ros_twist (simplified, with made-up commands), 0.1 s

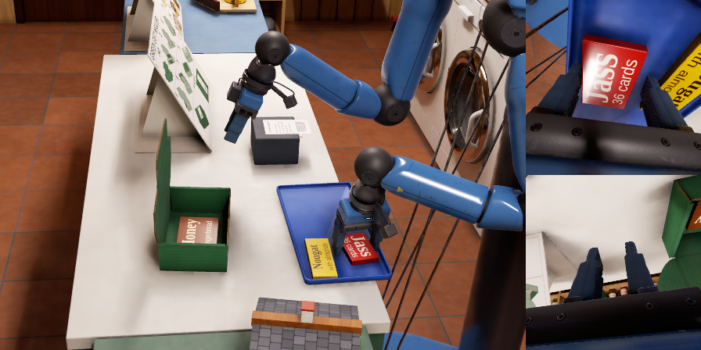R 511 -195 145, 38 -4 -93, 10 99 -1, 30. L 273 88 22, 2 -21 -98, 99 14 -1, 72. Base. Camera 661 1436 1017, -12 -85 -51, -99 12 3

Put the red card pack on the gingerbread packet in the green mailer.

right_twist: {linear: {x: 0.000, y: 0.000, z: 0.000}, angular: {x: 0.00, y: 0.00, z: 0.00}}
right_gripper: {position: 0.030}
left_twist: {linear: {x: 0.000, y: 0.000, z: 0.000}, angular: {x: 0.00, y: 0.00, z: 0.00}}
left_gripper: {position: 0.067}
cmd_vel: {linear: {x: 0.000, y: 0.000}, angular: {z: 0.00}}
